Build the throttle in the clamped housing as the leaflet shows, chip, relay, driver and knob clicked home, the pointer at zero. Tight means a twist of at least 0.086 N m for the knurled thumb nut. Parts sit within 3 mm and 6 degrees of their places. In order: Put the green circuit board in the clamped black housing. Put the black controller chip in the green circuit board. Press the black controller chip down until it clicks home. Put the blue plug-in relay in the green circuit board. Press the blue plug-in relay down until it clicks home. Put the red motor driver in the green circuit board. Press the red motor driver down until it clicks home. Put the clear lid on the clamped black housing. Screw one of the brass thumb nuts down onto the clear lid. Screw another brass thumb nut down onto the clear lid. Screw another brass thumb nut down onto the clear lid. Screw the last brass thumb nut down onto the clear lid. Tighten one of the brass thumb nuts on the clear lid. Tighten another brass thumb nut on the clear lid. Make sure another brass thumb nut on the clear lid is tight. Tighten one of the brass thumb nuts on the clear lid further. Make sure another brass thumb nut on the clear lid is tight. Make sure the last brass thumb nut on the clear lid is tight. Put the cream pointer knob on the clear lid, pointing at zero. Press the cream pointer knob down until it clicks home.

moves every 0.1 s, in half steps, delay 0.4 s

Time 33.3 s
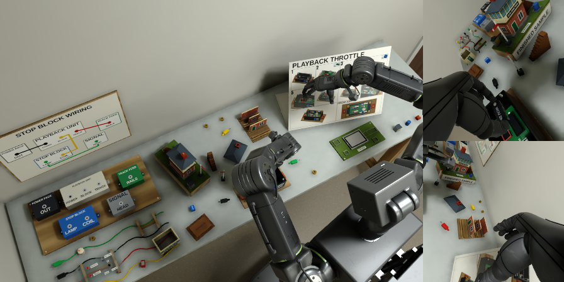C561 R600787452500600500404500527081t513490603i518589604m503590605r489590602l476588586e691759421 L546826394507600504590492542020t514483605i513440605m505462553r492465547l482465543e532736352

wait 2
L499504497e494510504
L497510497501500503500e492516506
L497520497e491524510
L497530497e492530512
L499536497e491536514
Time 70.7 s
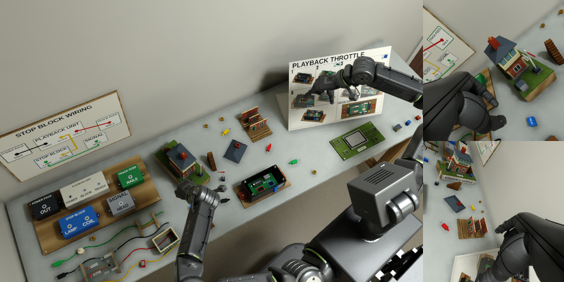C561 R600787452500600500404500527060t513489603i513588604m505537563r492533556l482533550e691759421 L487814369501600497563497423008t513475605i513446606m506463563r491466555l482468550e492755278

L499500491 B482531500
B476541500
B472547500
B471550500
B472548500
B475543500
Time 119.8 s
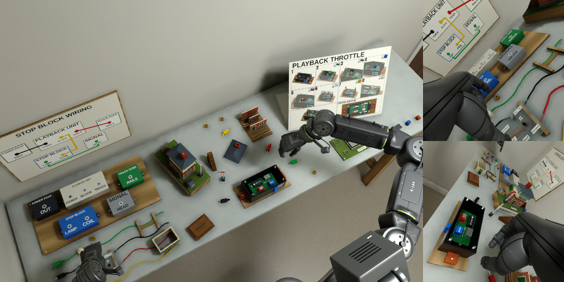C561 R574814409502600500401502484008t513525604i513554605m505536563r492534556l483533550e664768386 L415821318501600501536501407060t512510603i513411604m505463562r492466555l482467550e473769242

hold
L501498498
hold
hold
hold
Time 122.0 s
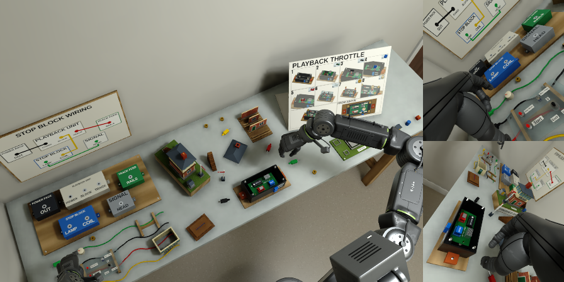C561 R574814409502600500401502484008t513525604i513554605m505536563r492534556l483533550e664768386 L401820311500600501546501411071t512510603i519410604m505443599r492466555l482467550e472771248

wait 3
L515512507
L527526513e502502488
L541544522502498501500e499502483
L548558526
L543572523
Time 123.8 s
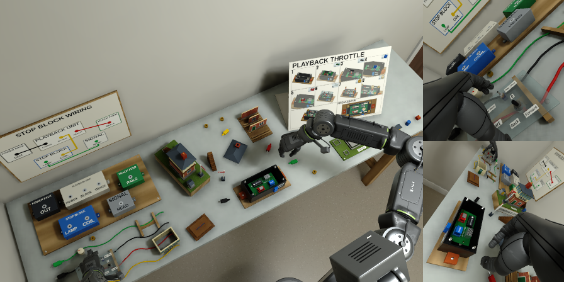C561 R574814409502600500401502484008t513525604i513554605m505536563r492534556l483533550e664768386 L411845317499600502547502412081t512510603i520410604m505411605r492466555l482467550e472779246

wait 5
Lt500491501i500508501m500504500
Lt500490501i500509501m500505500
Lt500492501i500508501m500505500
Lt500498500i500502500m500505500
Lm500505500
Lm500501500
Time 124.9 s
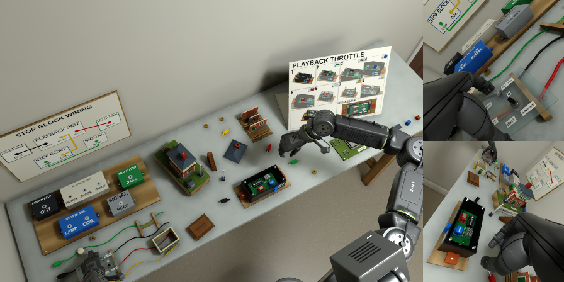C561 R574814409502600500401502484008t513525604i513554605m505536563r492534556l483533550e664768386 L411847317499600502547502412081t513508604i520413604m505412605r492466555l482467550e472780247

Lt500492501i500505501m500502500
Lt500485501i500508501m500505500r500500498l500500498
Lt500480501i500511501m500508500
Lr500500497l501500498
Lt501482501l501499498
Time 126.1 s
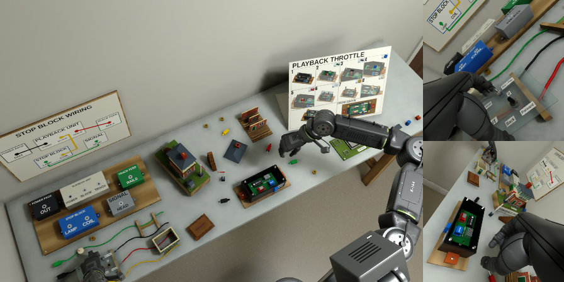C561 R574814409502600500401502484008t513525604i513554605m505536563r492534556l483533550e664768386 L411847317499600502547502412071t512502604i520418605m506418605r492466551l482467546e472780247

R503468499 L508464501
R503450499 L526446511t502482500r500499499l500499499e499462483
R503442499e496488501 L549438523e501452479
R503452499 L579440541e503446478
R503472499 L605446553e503448484
L624452564r499499499e503458490
L633456569e503470499
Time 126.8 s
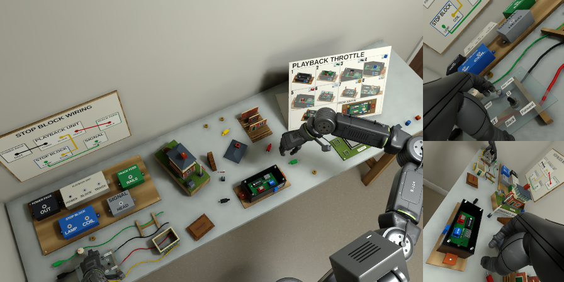C561 R574810410502600500401502485008t513525604i513554605m505536563r492534556l483533550e664767386 L412843317499600502547502412071t512502604i520418605m506418605r492466548l482465543e472777245

L639456571
L641456571
L642456574
L642458574
L640460573e502468564
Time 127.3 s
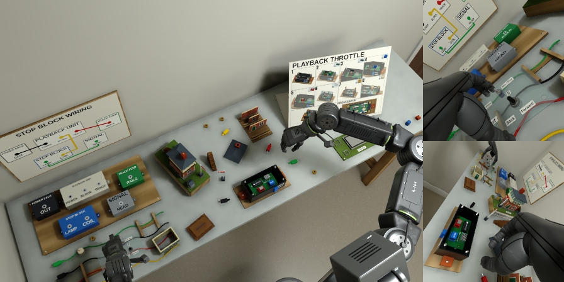C561 R574804410502600500401502484008t513525604i513554605m505536563r492534556l483533550e664765386 L433832328498600502547502412071t513501604i520418605m506418605r491465547l482465543e473767241

L640460573e505468575
L641466571e509468587
L643472572e516472600
L643484572e521476608
L644496575e529484617
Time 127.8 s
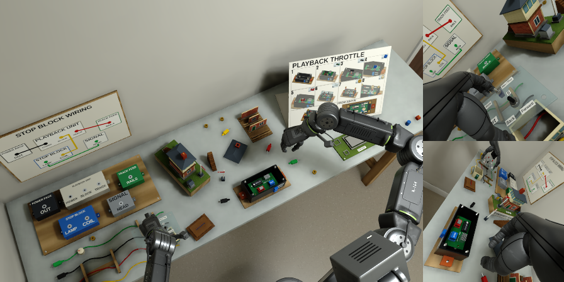C561 R574804410502600500401502484008t513525604i513554605m505536563r492534556l483533550e664765386 L462823344498600502547503412071t513501604i520418605m506418605r491465547l482465543e473762249

L644504575e539492624
L644510575e547498625
L645512573e559502627
L645514573e569506624
L645512573t500483501r500499500e580512621
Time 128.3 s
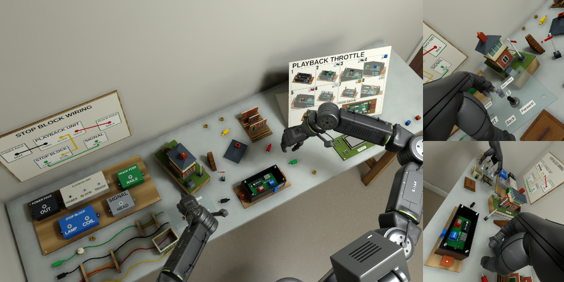C561 R574804410502600500401502484008t513525604i513554605m505536563r492534556l483533550e664765386 L492819360498600502547502412071t513501604i520418605m506418605r491465547l482465543e477756270

L643514572e590516616
L639512569e596518605
L632514566e598522593
R499498496 L620514558e588538577
L601516550e576556563
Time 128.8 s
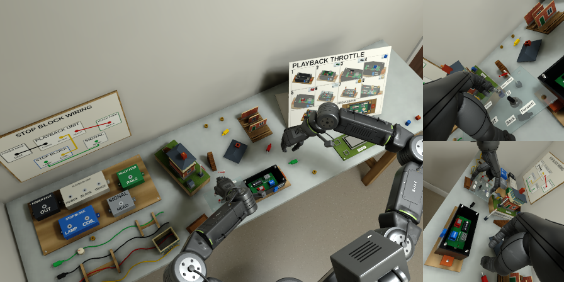C561 R574805410502600500401502484008t513525604i513554605m505536563r492534556l483533550e664765386 L519821374498600501547502412071t513501604i520418605m506418605r491465547l482465543e490756296

L575522535e551570542
L547530524e535574528
L522526511e518552514
L510516503e505532504
Le502512501
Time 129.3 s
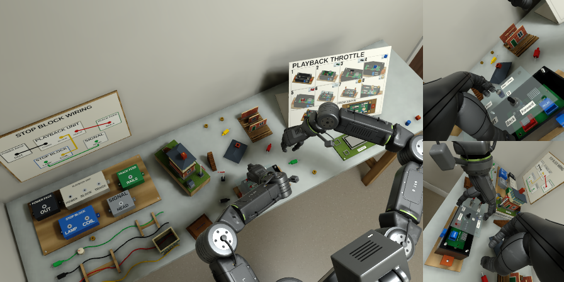C561 R574805410502600500401502485008t513525604i513554605m505536563r492534556l483533550e664765386 L549825390498600501547502412071t513502604i520418605m506418605r491464547l482465543e509762315

hold
L499500496
hold
hold
hold
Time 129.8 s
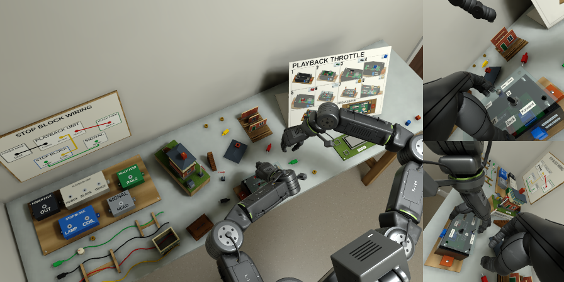C561 R574804410502600500401502484008t513525604i513554605m505536563r492534556l483533550e664765386 L556829393499600502547502412071t513502604i520418605m506418605r491464547l482465543e513771319

R497498495 L497498495
L496498494
hold
hold
hold
hold
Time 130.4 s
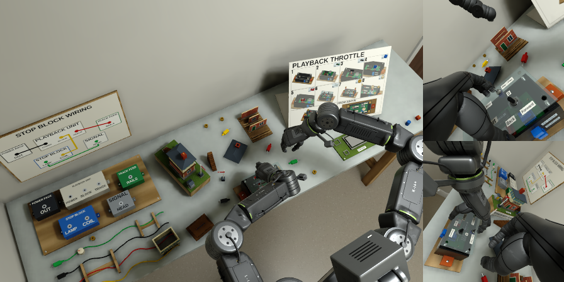C561 R574804410502600500401502485008t513525604i513554605m505536563r492534556l483533550e664766386 L556829393498600502547502412071t513502604i520418605m506418605r491464547l482465543e513771319

L501500498
L501506498e503516503
L500510500e503520503
L498512499499498502500e504526501
L498514499e504528501
L501512498
L501512498
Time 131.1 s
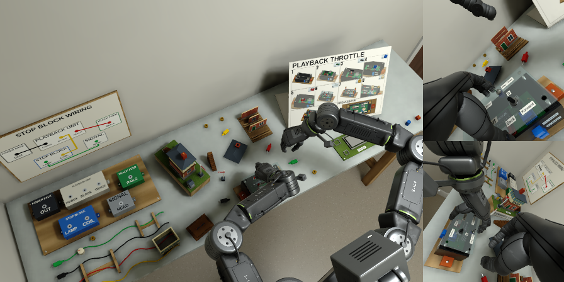C561 R574804409502600500401502484008t513525604i513554605m505536563r492534556l483533550e663766386 L555830393498600502547502412071t513502604i520418605m506418605r491464547l482465543e513772319

L501512498
L499514497
L499510496
hold
L499502497500500500500
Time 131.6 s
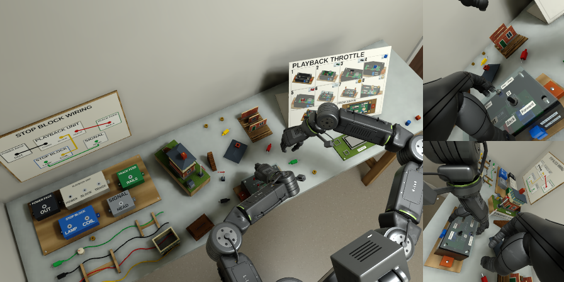C561 R574804410502600500401502484008t513525604i513554605m505536563r492534556l483533550e663765386 L555832394498600501548502412071t513502604i520418605m506418605r491464547l482465543e513777319

hold
hold
Lt500488501i499507501m500505501
Lt500496500i500502500m500501500
Lt500501500i500499500m500499500
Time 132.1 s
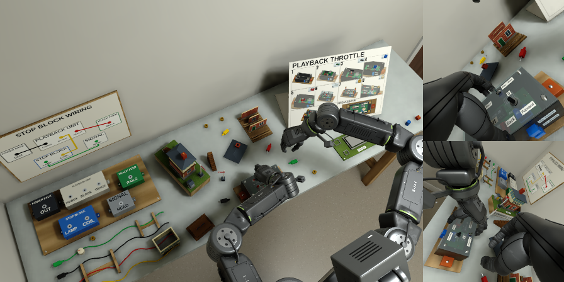C561 R574804409502600500401502484008t513525604i513554605m505536563r492534556l483533550e663765386 L555835393498600501548502412071t513502604i520418605m506418605r491464547l482465543e514778319

Lt500501500i500499500m500499500
Lt500501500i500498500m500498500
Lt500502500i500497500m500497500
Lt500506499i500495500m500494500r500500501l500500501
Lt500506499i500495499l500501503
Li500497500r500502505l501503503
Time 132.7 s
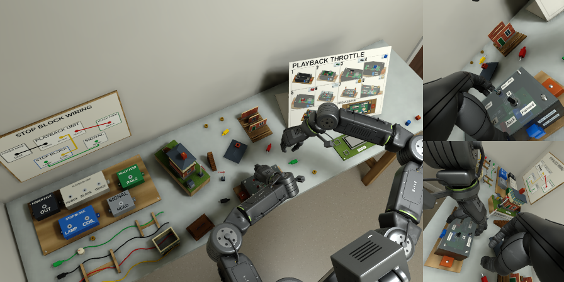C561 R574805410502600500401502484008t513525604i513554605m505536563r492534556l483533550e663765386 L555835394498600501548502412074t512504604i520417604m506417605r491464547l482465543e514778319

Lr500501503l500501503
Lr500502504
Lr500502503l500500501
Li500501500r500501503l501500502
hold
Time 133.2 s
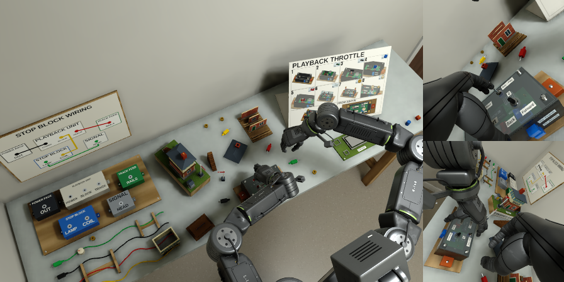C561 R574804409502600500401502484008t513525604i513554605m505536563r492534556l483533550e663765386 L555835394498600501548502412081t512511603i520410604m506411605r491465550l482467546e514778319

hold
Lr500499501l500500501
hold
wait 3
Ll500501501
hold
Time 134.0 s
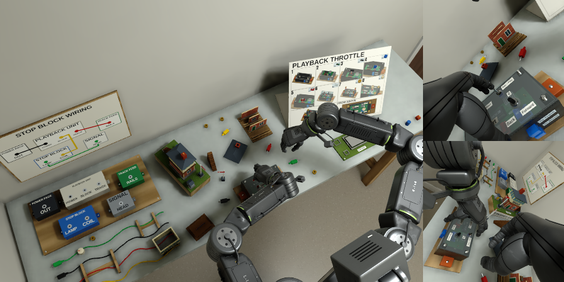C561 R574804409502600500401502484008t513525604i513554605m505536563r492534556l483533550e663765386 L555835394498600501548502412081t512511603i520411604m506410605r492466555l482466549e514778319

L499494497
L496476494
L487460489500498500500
L464452476500492500500
L437454460500486500500e451454469
L407464442500478500500e440422457
L388472432498474499500t500491501i500508501m500503500e438394444
L372478422498466499500t500486501i500513501m500509500e447382436
L365482418498460499500t500484501i500515501m500512500e450396429
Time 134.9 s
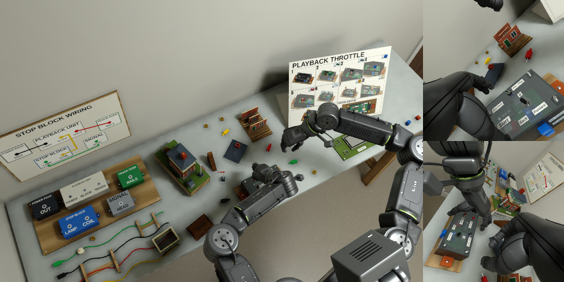C561 R574805410502600500401502484008t513525604i513554605m505536563r492534556l483533550e663765386 L552829391498600501550502413081t512511603i520411604m506410605r492466555l482467550e511775318

L360482414498456499500t500486500i500513500m500512500e455408424
L360484414499454497500t500487500i500513500m500512500e454432422
L360484414499452497500t500488500i500512500m500512500e458444421
L360484414498450499500t500496500i500505500m500512500e462454422
L360486414498448499500t500497500i500504500m500505500e462468422
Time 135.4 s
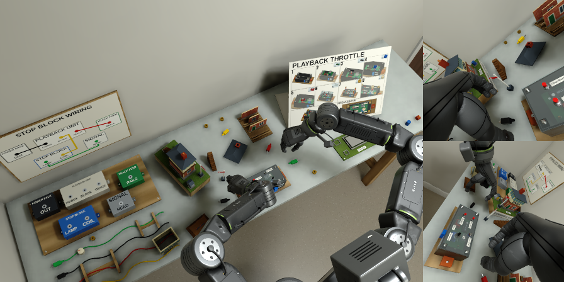C561 R574804409502600500401502484008t513525604i513554605m505536563r492534556l483533550e663765386 L527824377498600501568502426060t512496604i520426605m506421605r492466555l482467550e499756306

L360488414498448499500t500498500m500505500e462484424
L358496413498448499500t500497500m500504500e460498424
L358504413498448499500t500497500i500502500l501500500e462510429
L358512413500448500500t500499500i500500501e465516434
L360518414500448500500t500496499i500502499m500502499e469520439
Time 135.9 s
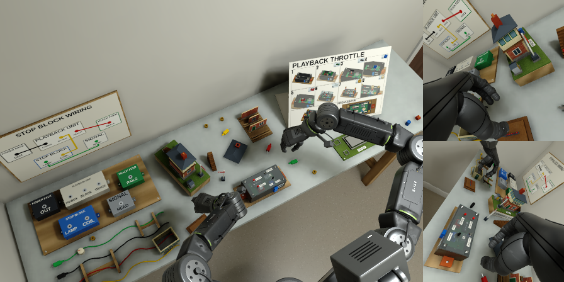C561 R574804409502600500401502484008t513525604i513554605m505536563r492534556l483533550e664765386 L501821362499600500587501451035t512485604i520438605m506436605r492466555l482467550e489744289

L362522415499448502500t501500500i500499500m500499500
L362524415499450502500t500501500i500499500m500499500
L360524414499452502500
L360524414500454500500
L362524415500458500500
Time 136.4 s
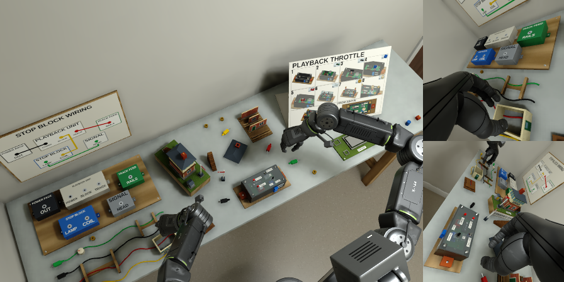C561 R574804409502600500401502484008t513525604i513554605m505536563r492534556l483533550e664765386 L468822343500600500599500490026t512480604i520441605m505441605r492466555l482467550e481745273

L367524417499460502500
L379520425499466502500
L395518434499472502500e493528496
L415514445499480502500
L432510457499486502500
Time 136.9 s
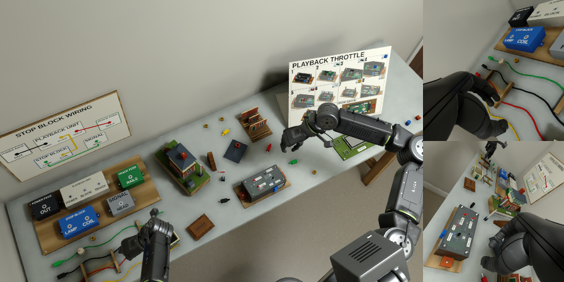C561 R574804409502600500401502485008t513525604i513554605m505536563r492534556l483533550e664765386 L439827326501600500597499523029t513482604i520440605m506440605r492466555l482467550e476752263

L459506472
L480502485501496503500
hold
hold
hold
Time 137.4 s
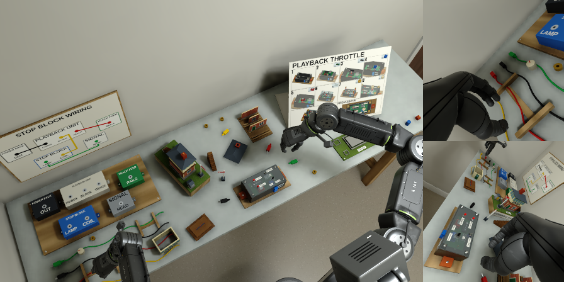C561 R574804409502600500401502485008t513525604i513554605m505536563r492534556l483533550e664765386 L421831315501600500592499539029t513482604i520440605m506440605r492466555l482467550e474758260

hold
hold
L504498501
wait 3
L503500499
hold
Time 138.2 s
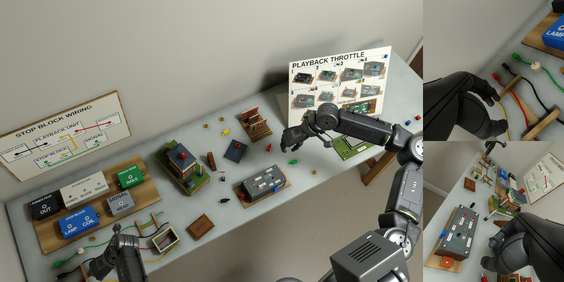C561 R574804409502600500401502484008t513525604i513554605m505536563r492534556l483533550e664765386 L418831313500600500591500540029t513482604i520440605m506440605r492466555l482467550e474759260

hold
B501500500
B508498500
B520496501
B532494501
B540492501
B544491501
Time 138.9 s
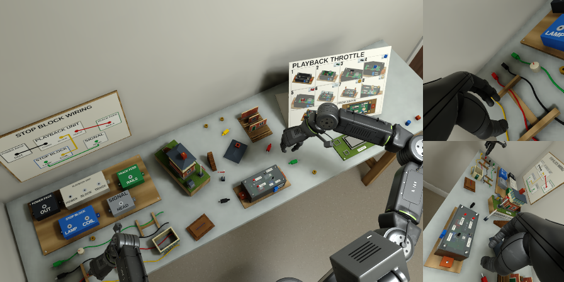C561 R574804409502600500401502484008t513525604i513554605m505536563r492534556l483533550e663765386 L418831314500600500591500540029t513482604i520440605m506440605r492466555l482467550e474759260

B543491501
L504494495500500500500 B538493501
L505494491 B528495501
B516497500
hold
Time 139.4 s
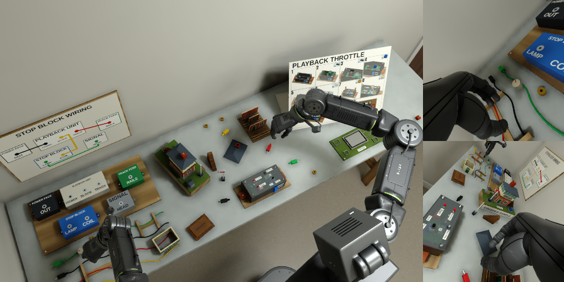C561 R564805426502600499401502484008t513525604i513554605m505536563r492534556l483533550e654765403 L409832329500600500591500541029t513482604i520440605m506440605r492466555l482467550e466759276

hold
hold
hold
hold
hold
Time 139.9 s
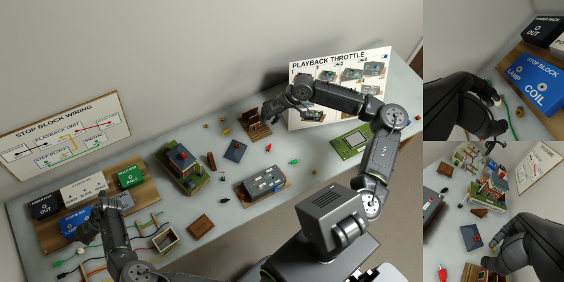C561 R558805437502600499401502484008t513525604i513554605m505536563r492534556l483533550e649765414 L403831341500600500591500541029t513482604i520440605m506440605r492466555l482467550e459759287

hold
hold
hold
hold
hold
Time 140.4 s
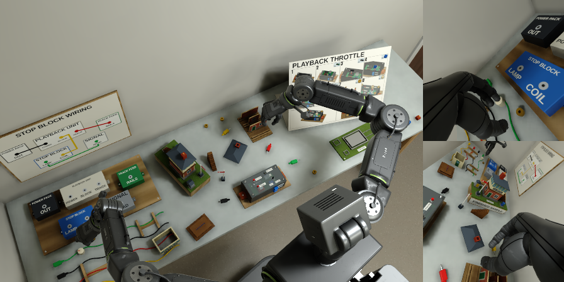C561 R558805437502600500401502484008t513525604i513554605m505536563r492534556l483533550e648765414 L403831340500600500591500541029t513482604i520440605m506440605r492466555l482467550e459759287

L495514503
L487528506e496536520
L482546509
L480560508
L485564506e500552525
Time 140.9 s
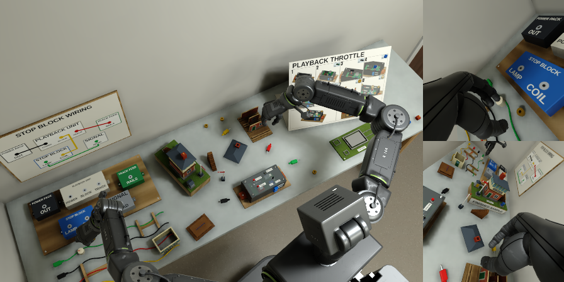C561 R558804437502600500401502484008t513525604i513554605m505536563r492534556l483533550e648765414 L403831340500600500591500541029t513482604i520440605m506440605r492466555l482467550e459759287

L493560502e501548517
L498550499
L501538498
L503522499
L503510499
